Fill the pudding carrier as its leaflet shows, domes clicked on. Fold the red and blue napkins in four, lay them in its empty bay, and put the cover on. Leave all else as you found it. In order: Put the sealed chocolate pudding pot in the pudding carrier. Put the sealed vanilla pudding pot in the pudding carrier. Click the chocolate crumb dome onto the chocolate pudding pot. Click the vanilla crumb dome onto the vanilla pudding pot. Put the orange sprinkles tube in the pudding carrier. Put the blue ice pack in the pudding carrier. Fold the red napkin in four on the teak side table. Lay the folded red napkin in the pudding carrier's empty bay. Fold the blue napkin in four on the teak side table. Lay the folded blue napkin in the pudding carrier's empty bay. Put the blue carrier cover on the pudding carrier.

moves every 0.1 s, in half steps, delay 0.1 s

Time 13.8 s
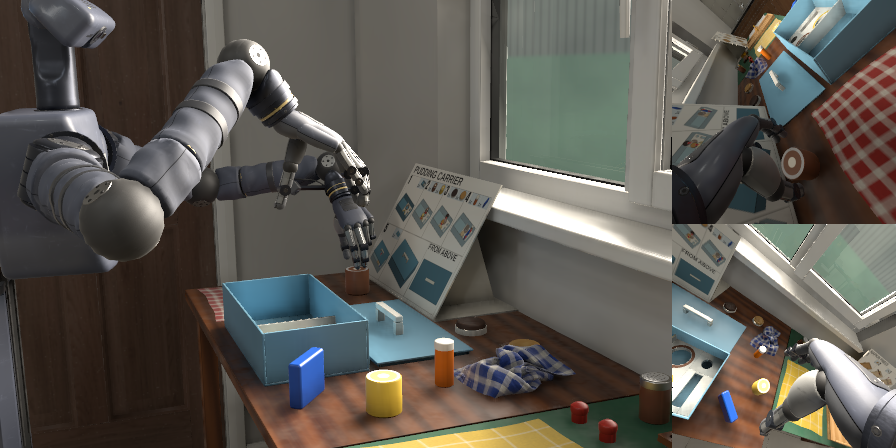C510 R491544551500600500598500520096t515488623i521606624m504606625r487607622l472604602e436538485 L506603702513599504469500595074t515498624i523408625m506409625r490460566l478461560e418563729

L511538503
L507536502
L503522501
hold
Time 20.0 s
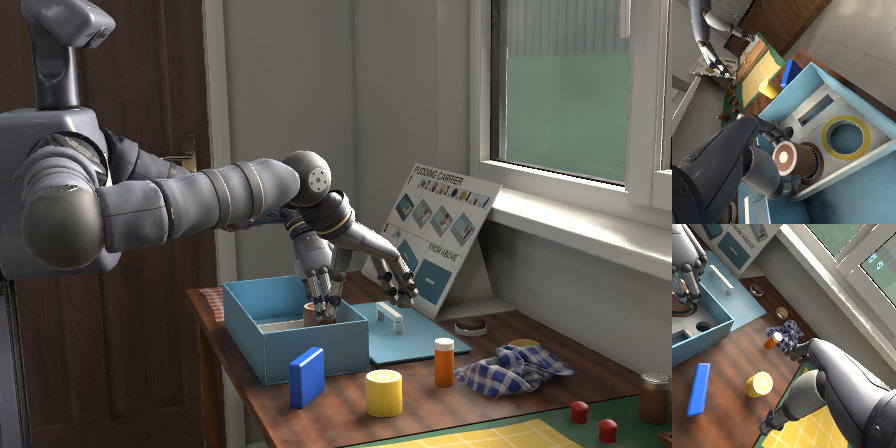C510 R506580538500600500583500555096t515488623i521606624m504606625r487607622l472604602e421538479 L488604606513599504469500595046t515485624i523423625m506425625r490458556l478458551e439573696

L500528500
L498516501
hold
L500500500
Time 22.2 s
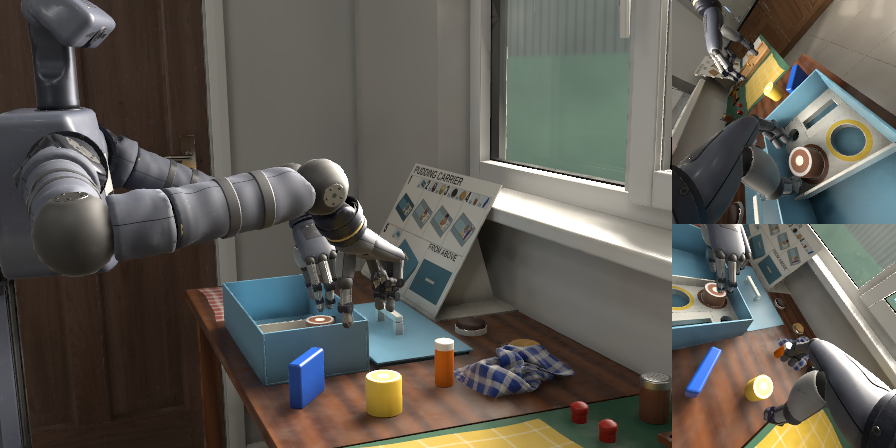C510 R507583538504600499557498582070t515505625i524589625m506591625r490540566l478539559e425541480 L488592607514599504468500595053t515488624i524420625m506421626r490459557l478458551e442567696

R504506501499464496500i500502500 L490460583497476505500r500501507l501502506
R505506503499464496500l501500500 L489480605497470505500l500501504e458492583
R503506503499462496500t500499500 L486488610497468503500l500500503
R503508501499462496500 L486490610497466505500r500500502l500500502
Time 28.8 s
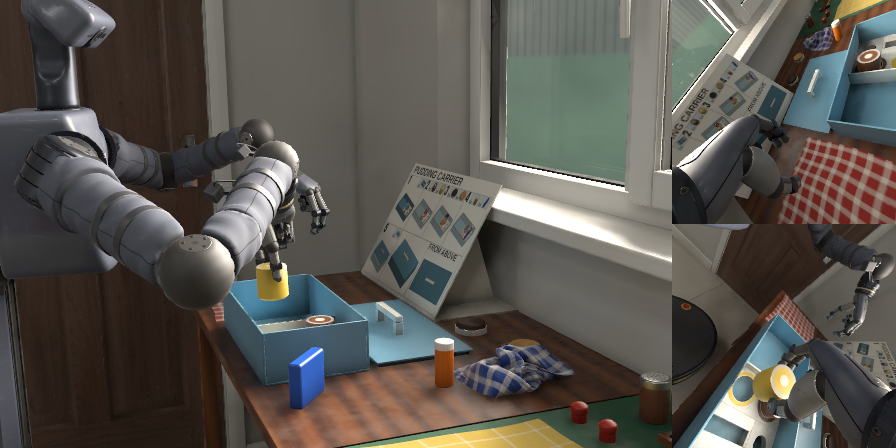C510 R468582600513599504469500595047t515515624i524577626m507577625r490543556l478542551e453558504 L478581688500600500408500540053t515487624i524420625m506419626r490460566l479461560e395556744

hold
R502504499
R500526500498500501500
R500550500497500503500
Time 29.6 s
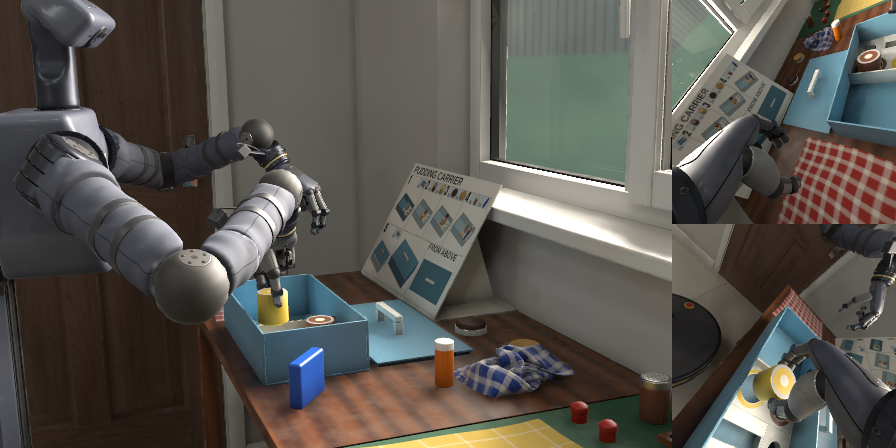C510 R469597600511599503469500595047t515515624i524577626m507577625r490543556l478542551e449565503 L478581688500600500408500540053t515487624i524420625m506419626r490460566l479461560e395556744

R500538500500500500500
R500532500
R500530500
R500528500t502515498i498492499m499493499
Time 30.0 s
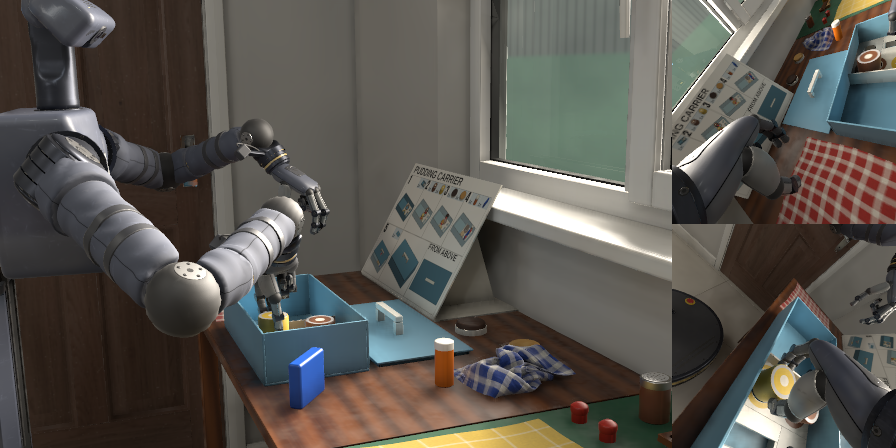C510 R469606600511599503469501595047t515515624i524577626m507577625r490543556l478542551e447568503 L478581688500600500408500540053t515487624i524420625m506419626r490460566l479461560e395556744

R498516501
R498504501
hold
hold
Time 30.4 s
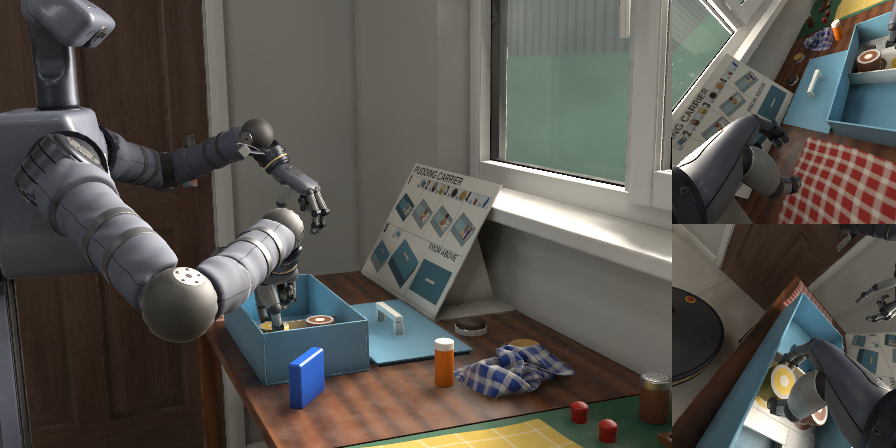C510 R468609600511599503469500595046t516515624i523577626m506576625r490543556l478542551e447569503 L478581688500600500408500540053t515487624i524420625m506419626r490460566l479461560e395556744

Rt500508499i500496499m500497499
Rt499500500i501500500m500500501
Rt500498500i500502500m500502500
Rt500498500i500503500m500503500
Rt500498500
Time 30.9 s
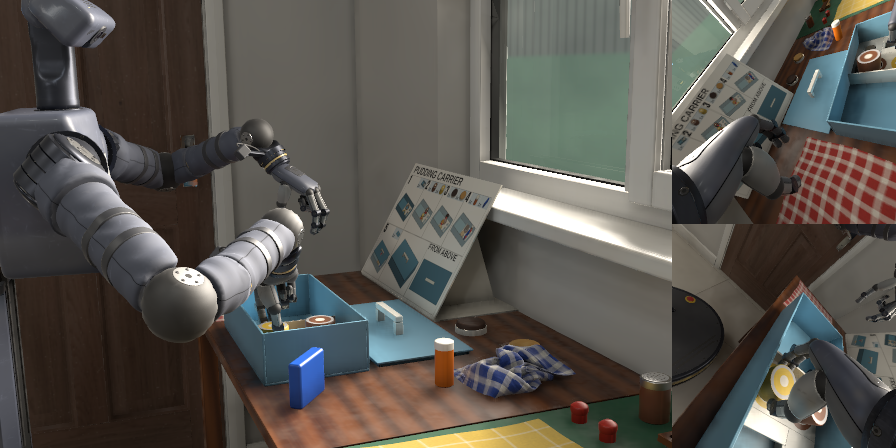C510 R468609600511599503469501595052t516512624i523580625m506578626r490543556l478542551e447568503 L478581688500600500408500540053t515487624i524420625m506419626r490460566l479461560e395556744

Rm500502500
R500484500m500502500
R500452500m500502500
R500422500t500501500m500502500r500498502l500499501e521466499
R500408500r500498506l501498505
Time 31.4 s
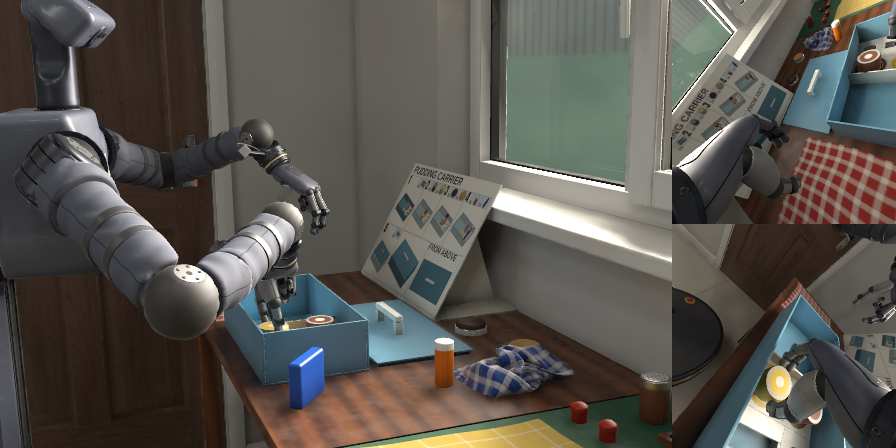C510 R469602600511599503469500595054t516511625i523581625m506580626r490542556l478542551e449565503 L478581688500600500408500540053t515487624i524420625m506419626r490460566l479461560e395556744

R500408500t499501500r500500505l500498504
R500418500r500500503l501498505
R498442501m501500500r500500502l501499504
R498474501r500500502l501499504
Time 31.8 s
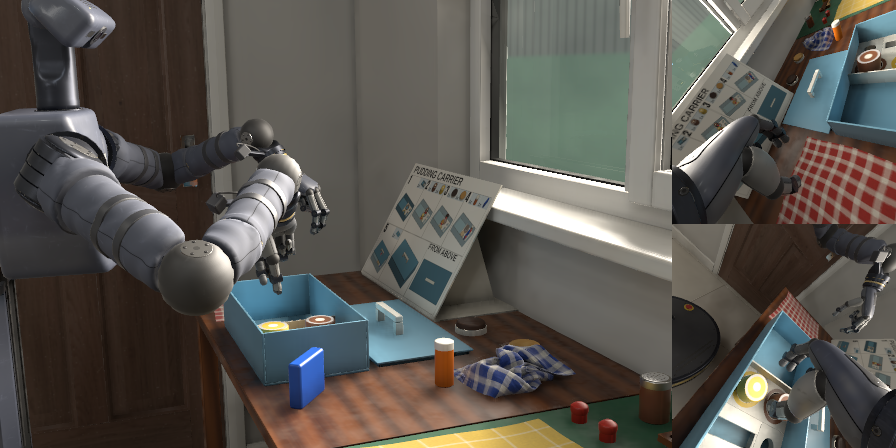C510 R469583600511599503469501595054t515512625i523581625m506581626r490541561l478539556e454558504 L478581688500600500408500540053t515487624i524420625m506419626r490460566l479461560e395556744

R500494500r500500502l500500502
Rr500500502l500500501
Rr500500502
B500500504
B500500516
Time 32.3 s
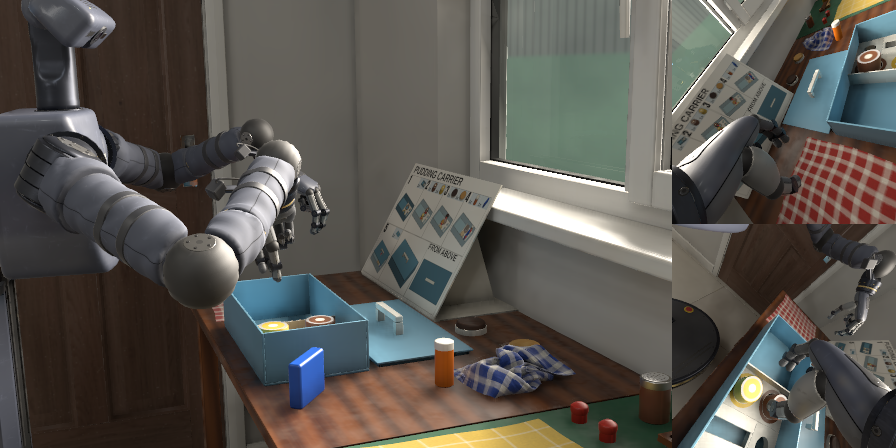C510 R468582600511599503469501595054t515512625i523581625m507581625r490541565l478539559e454558505 L478581688500600500408500540053t515487624i524420625m506419626r490460566l479461560e395556744

Rr500499501 B500500534
L499500504 B500500551
L498500507 B500500562
B500500566
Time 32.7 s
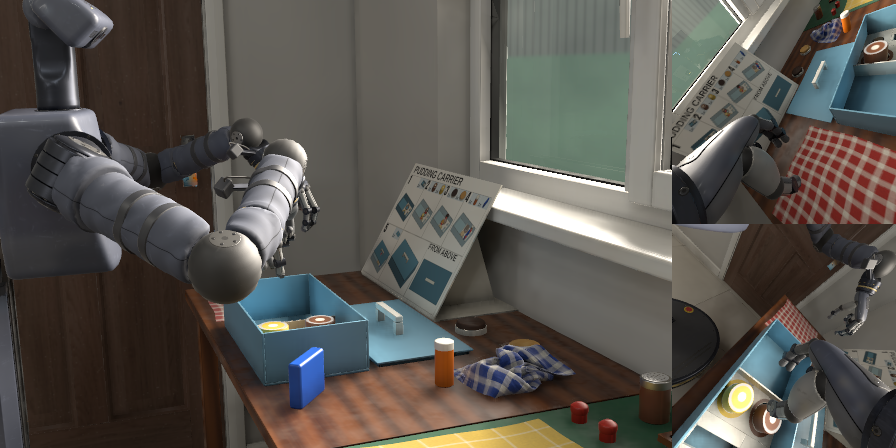C510 R469582612510599504458500591054t515512625i523581625m507581625r490540566l478539559e467558518 L468581700500600500404500529053t515487624i524420625m506419626r490460566l479461560e376556746

B500500566
R500500500 B500500560
B500500550
L499500498 B500500534
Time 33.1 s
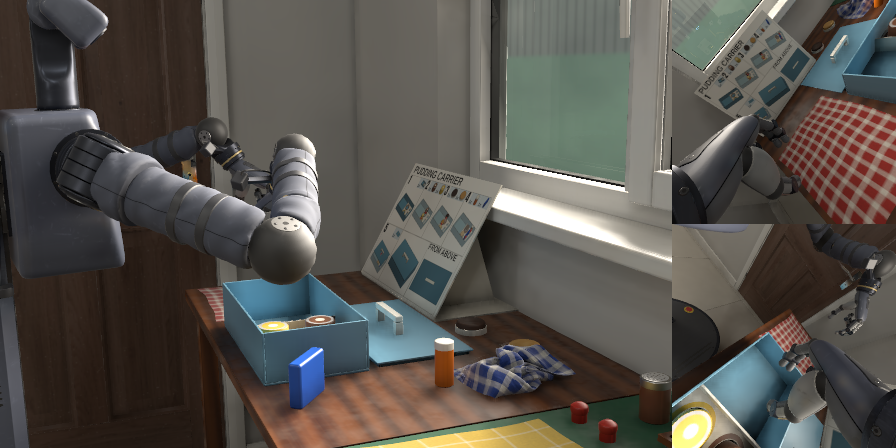C510 R466582631509599506442501581054t515512625i523581625m507581625r490540566l478539559e482558538 L449581718500600500401500510053t515487624i524420625m506419626r490460566l479461560e351556746

B500500517
R501500496 L503498497
hold
L501500497
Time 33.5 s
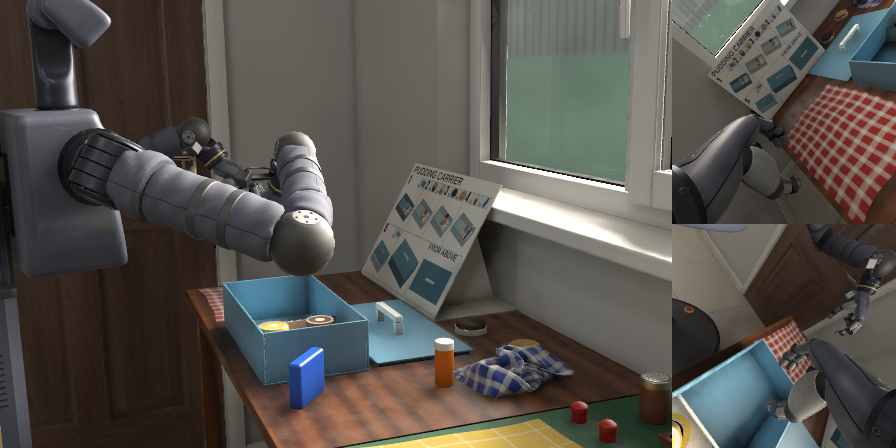C510 R465582636509599506438501579054t515512625i523581625m507581625r490540566l478539559e484558541 L444580721500600500400500506053t515487624i524420625m506419626r490460566l479461560e347556745

hold
hold
hold
R539502497501514502500t500499500i500502500m500501500
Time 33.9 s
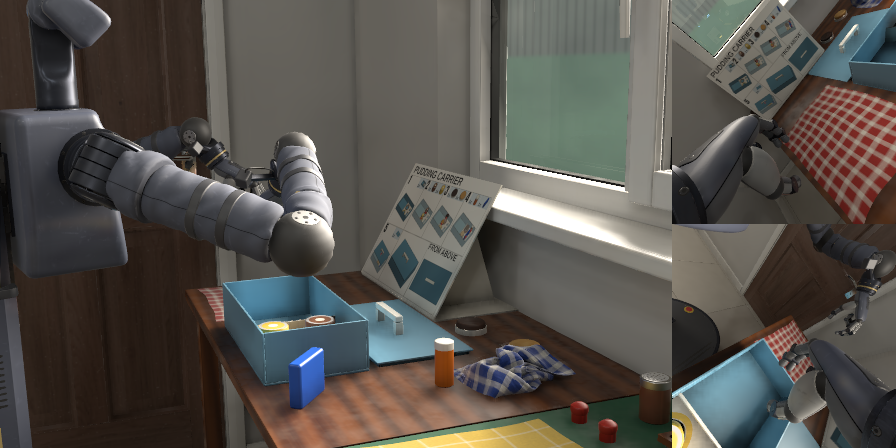C510 R465582636509599506438501579054t515512625i523581625m507581625r490540566l478539559e484558541 L444581721500600500400500506053t515487624i524420625m506419626r490460566l479461560e347556745

R577504496501526502500t500490500i500510500m500510500
R597506493499532503500t500487500i500513500m500513500
R601508494499534504500
R603506493501536504500
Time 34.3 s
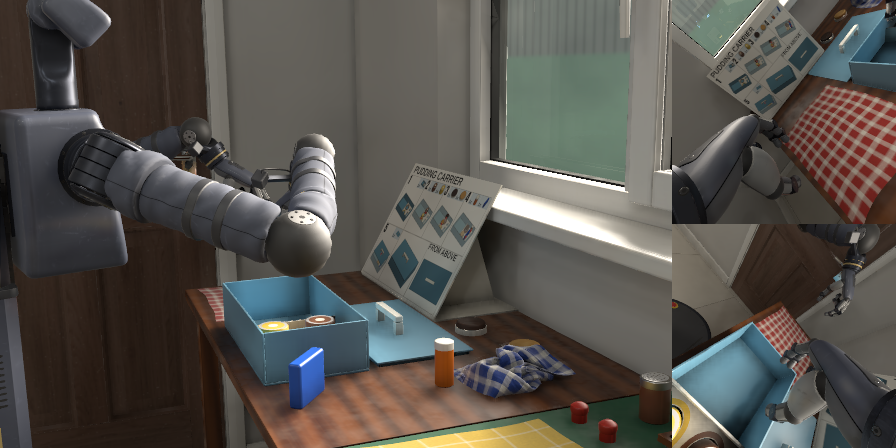C510 R481583634508600504454500589075t515502625i523592626m507592626r490540566l478539559e483557537 L444580721500600500400500506053t515487624i524420625m506419626r490460566l479461560e347556745

R603506493501536502500
R603506493499536503500
R601506494499536503500
R602506496501536502500
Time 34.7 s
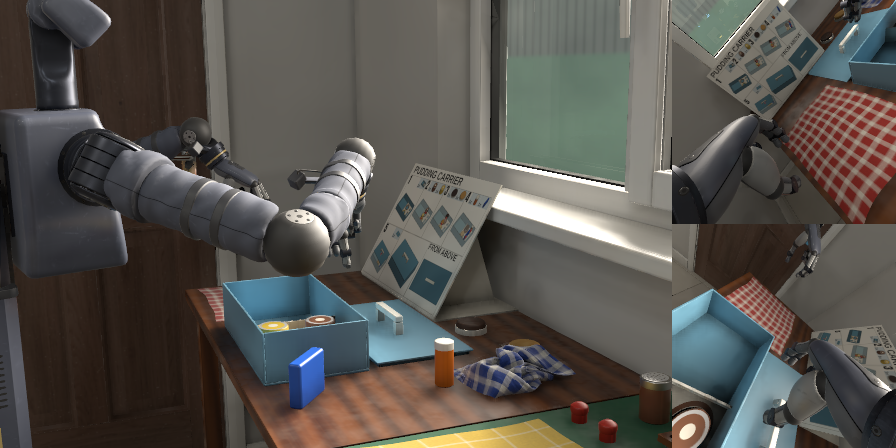C510 R504584633505600502480499598080t515499624i523594625m507594625r490540566l478539559e483557537 L444580721500600500400500506053t515487624i524420625m506419626r490460566l479461560e347556745

R602506496501536502500
R603506493499534503500
R603506493499534503500e513490525
R601506494501536502500
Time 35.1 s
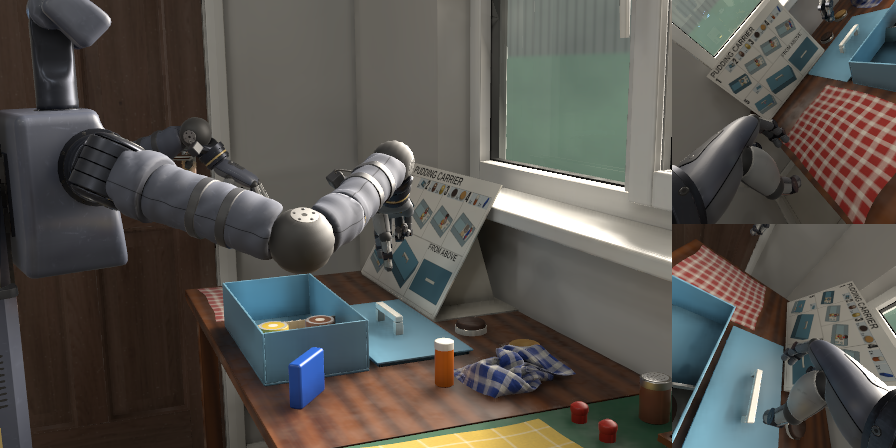C510 R526586631503600501506499600080t515499624i523594625m507594625r490540566l478539559e486556542 L444580721500600500400500506053t515487624i524420625m506419626r490460566l479461560e347556745

R601506494500536500500
R601506494499536503500
R597510495499534503500
R583526496500530500500
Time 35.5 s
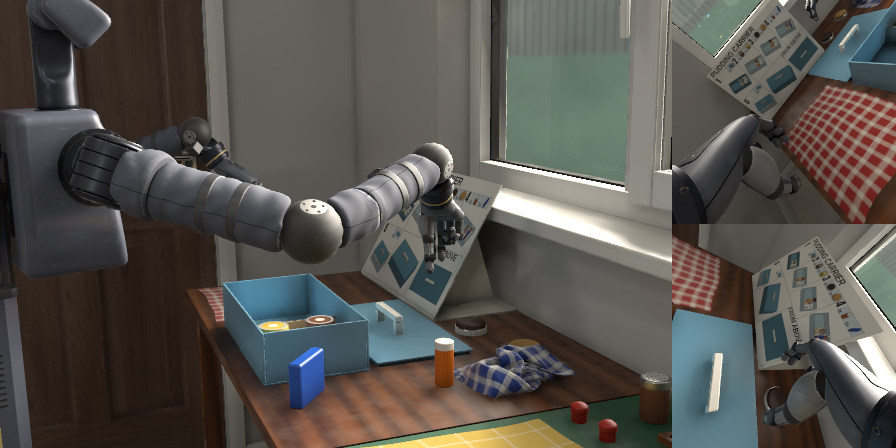C510 R548587630500600500532500595080t515499624i523594625m507594625r490540566l478539559e489555552 L444580721500600500400500506053t515487624i524420625m506419626r490460566l479461560e347556745

R565544497500524500500
R539562497500514500500
R517576501
R504580501
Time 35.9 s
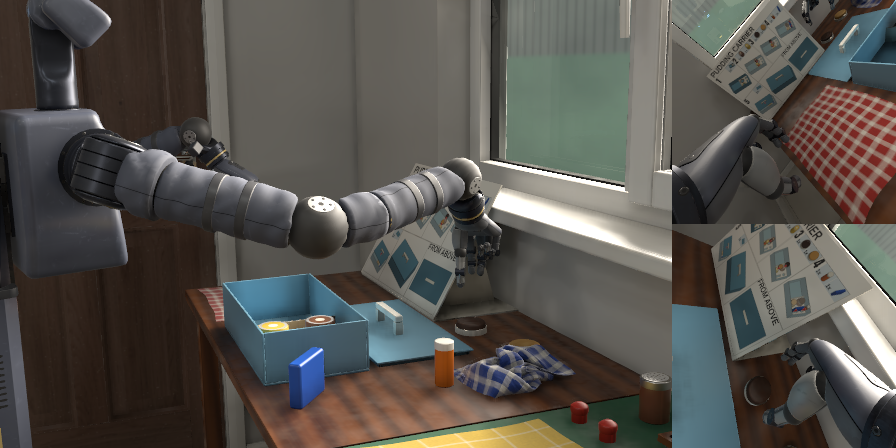C510 R560598629499600500546500589080t515499624i523594625m507594625r490540566l478539559e489558558 L444580721500600500400500506053t515487624i524420625m506419626r490460566l479461560e347556745

R501570502
R500540500
R498514501
hold
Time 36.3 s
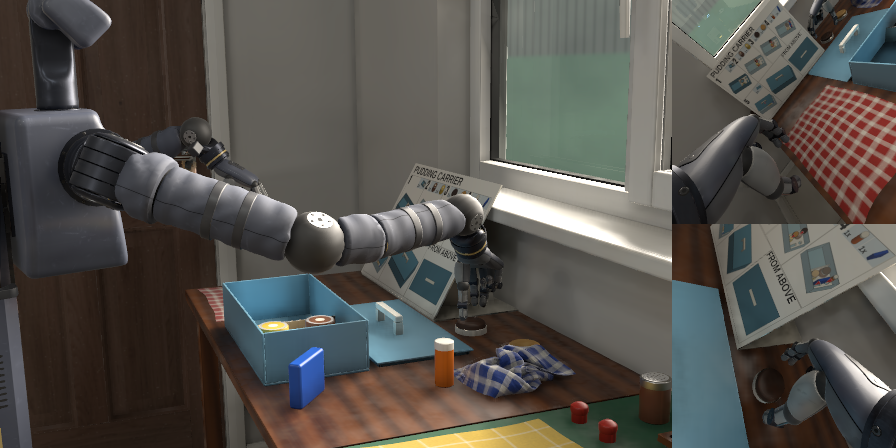C510 R560610629500600500546500589080t515499624i523594625m507594625r490540566l478539559e488562560 L444581721500600500400500506053t515487624i524420625m506419626r490460566l479461560e347556745

hold
R500514500
R503528501
R501534502
